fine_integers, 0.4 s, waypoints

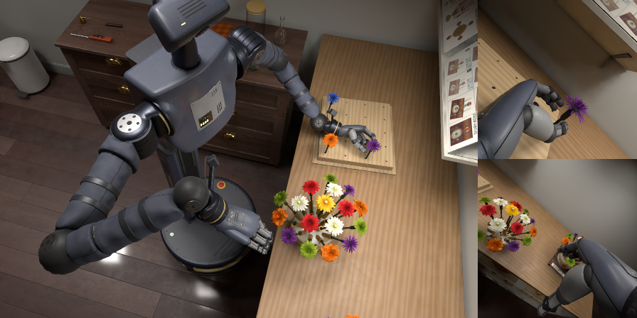R 442 -220 1238, 0 -1 -100, 87 49 0, 96, tips 15 -12 123, 21 106 124, 4 106 125, -13 107 122, -28 104 102. L 505 471 899, 93 -33 -16, -34 -94 -4, 28, tips 15 -25 124, 24 -68 125, 6 -68 125, -10 -40 66, -21 -39 59. Base. Camera 649 -461 2076, -36 40 -84, 76 66 -1
44207,-22035,123815,15779,27123,-86,9600,1496,-1207,12305,2110,10566,12423,396,10634,12532,-1253,10670,12162,-2814,10437,10222,50533,47096,89937,22123,-4229,18994,2771,1463,-2546,12431,2359,-6793,12529,644,-6841,12523,-965,-4016,6613,-2109,-3935,5909,0,0,0

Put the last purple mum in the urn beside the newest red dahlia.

44119,-22110,123840,15772,27131,-123,9600,1493,-1201,12307,2112,10562,12425,394,10631,12533,-1255,10666,12164,-2815,10434,10224,51359,46753,90337,22137,-4225,18976,2792,1475,-2531,12433,2357,-6799,12527,670,-6856,12520,-967,-4021,6629,-2092,-3989,5839,3,0,-1
